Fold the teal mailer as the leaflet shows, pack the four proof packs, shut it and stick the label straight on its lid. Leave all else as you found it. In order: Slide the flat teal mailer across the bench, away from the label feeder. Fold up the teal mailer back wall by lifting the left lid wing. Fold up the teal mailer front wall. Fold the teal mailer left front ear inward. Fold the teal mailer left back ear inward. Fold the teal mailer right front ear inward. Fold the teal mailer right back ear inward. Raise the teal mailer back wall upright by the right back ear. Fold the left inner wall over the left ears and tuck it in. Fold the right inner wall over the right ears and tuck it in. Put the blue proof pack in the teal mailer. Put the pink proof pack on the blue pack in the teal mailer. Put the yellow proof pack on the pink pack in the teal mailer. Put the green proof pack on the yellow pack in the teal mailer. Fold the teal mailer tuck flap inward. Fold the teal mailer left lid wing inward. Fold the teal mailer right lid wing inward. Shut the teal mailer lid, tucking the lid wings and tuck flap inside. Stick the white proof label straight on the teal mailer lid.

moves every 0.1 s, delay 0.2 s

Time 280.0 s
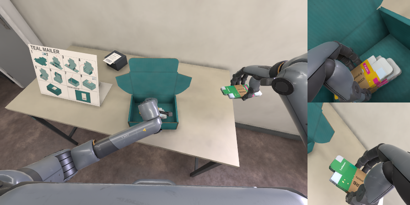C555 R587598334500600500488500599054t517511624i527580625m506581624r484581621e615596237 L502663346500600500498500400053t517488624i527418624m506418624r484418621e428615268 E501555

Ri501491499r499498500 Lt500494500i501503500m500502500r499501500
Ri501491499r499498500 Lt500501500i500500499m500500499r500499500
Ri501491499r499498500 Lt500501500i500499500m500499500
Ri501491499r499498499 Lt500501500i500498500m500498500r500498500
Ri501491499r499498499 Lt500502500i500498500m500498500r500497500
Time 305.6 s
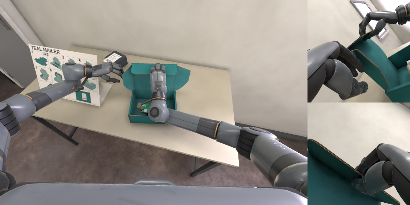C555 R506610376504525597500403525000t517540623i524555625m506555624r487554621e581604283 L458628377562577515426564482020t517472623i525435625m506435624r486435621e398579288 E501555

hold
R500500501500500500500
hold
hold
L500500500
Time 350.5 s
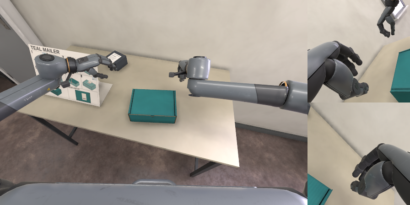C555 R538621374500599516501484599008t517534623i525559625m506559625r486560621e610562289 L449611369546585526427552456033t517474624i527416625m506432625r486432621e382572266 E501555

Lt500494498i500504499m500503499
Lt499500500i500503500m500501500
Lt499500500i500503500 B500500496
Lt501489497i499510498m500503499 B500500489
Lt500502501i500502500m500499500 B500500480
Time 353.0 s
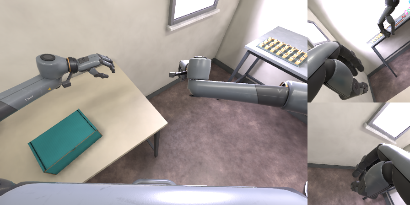C555 R538621374500599517502483599008t517534623i525559625m506559625r486560621e610562289 L449611369546585526427552456024t516474624i525433625m506433624r486432621e382572266 E501555

B500500444
B500500451
B500500458
R499499500 B500500466
L498500500 B500500474
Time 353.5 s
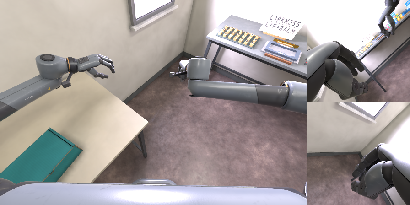C555 R538621374500599517502483599008t517534623i525559625m506559625r486560621e610562289 L449611369546585526427552456024t516474624i525433625m506433624r486432621e382572266 E501555

R498500500 B500500482
R498500500 L498500499 B500500491
B501500500
B503500511
R499500500 B505500522
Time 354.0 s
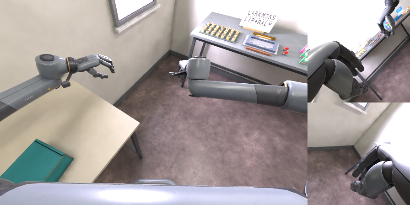C555 R538621374500599517502483599008t517534623i525559625m506559625r486560621e610562289 L449611369546585526427552456024t516474624i525433625m506433624r486432621e382572266 E501555

R498500501500499500500 L499500501 B508500534
B511500544
L498501500 B513501553
L498501500 B515501561
R498500500 B517501567
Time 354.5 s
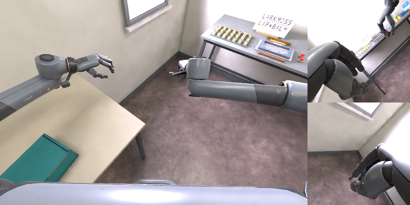C555 R537620374500599517502483599008t517534623i525559625m506559625r486560621e610562290 L448611369546585526427552456024t516474624i525433625m506433624r486432621e382572266 E501555

B519501572
L499500500 B520501577
L499500500500499500500 B520502580
B520502582
B520502580
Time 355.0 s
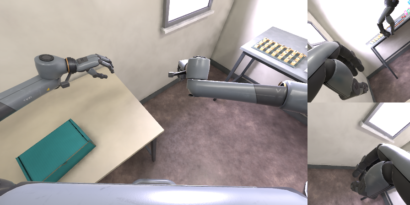C555 R537621374500599517502483599008t517534623i525559625m506559625r486560621e610562290 L448611368546585526427552456024t516474624i525433625m506433624r486432621e382572266 E501555

B520502576
B519502572
B518501567
B516501560
B513501553
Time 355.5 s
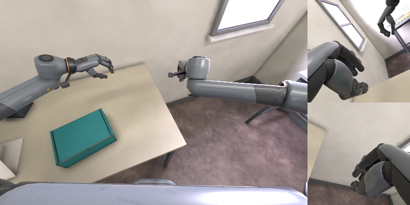C555 R537621374500599517502483599008t517534623i525559625m506559625r486560621e610562290 L448611368545585526427552456024t516474624i525433625m506433624r486432621e382572265 E501555

L501499499 B511501545
R501499498 B509501534
B506501523
R503500500 L502500500500501500500 B503501512
R503500499 L503499500
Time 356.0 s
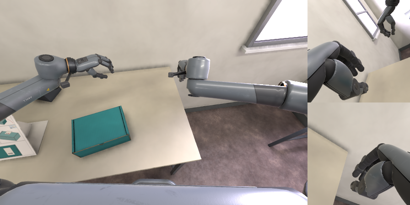C555 R537620374500599517502483599008t517534623i525559625m506559625r486560621e610562290 L448611368546585526427553456024t516474624i525433625m506433624r486432621e382572265 E501555

hold
hold
hold
hold
B500500500 E502500
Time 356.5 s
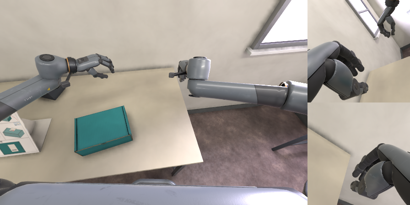C555 R538621374500599517502483599008t517534623i525559625m506559625r486560621e610562289 L449611369546585526427553456024t516474624i525433625m506433624r486432621e382572266 E501555

E518497
E547493
E581488
E608484
E619482
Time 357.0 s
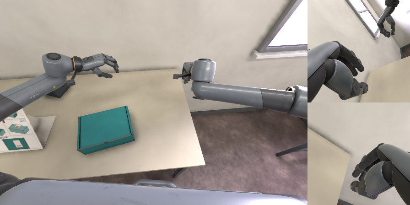C555 R547621371501599517508483598008t517534623i525559625m506559625r486560621e614562282 L458611372547585523424553461024t516474624i525433625m506433624r486432621e385572274 E505555

E611483
E586487
hold
hold
hold
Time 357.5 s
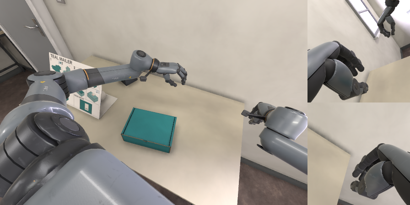C550 R614622325510599513559483579008t517534623i525559625m506559625r486560621e623564214 L539613373552585494415553508024t516474624i525433625m506433624r486432621e425573329 E537550

hold
hold
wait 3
L501498500500500499500
L502495499500501497500
L504492499501502494500e501504499
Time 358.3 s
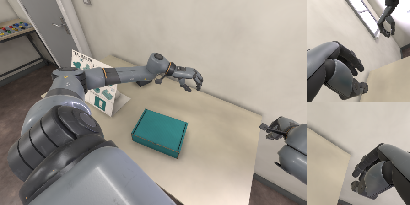C549 R622623315511599512566483574008t517534623i525559625m506559625r486560621e621564204 L551613369552585490416553514024t516474624i525433625m506433624r486432621e433574335 E542549

L505488499501502491500e500505498
L506484499501502488500e499506497
L506481500501501485500e500509497
L506477503502500483500e500510496
L505474506503499480500e500512495
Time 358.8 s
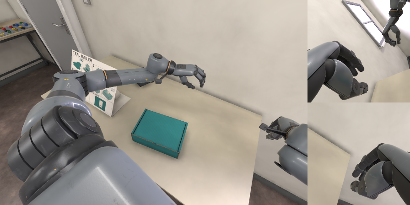C549 R622623315511599512566483574008t517534623i525559625m506559625r486560621e621564204 L554606369564576489426565518024t516474624i525433625m506433624r486432621e434576334 E542549

L502472509504497478500e500514494
L499471513504495476500e500515492
L496470518504491475500e501516492
L491472524504487474500e500517491
L485475529504483474500e499518489
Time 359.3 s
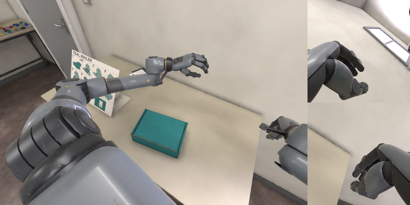C549 R622623315511599513566483574008t517534623i525559625m506559625r486560621e621564204 L556590375589545498456588519024t516474624i525433625m506433624r486432621e434582331 E542549

L480479534504479475500e499518488
L474485538502476477500e499518487
L468493541500472480500e499518486
L463501542498469483500e498518485
L459509541496467486500e498517484
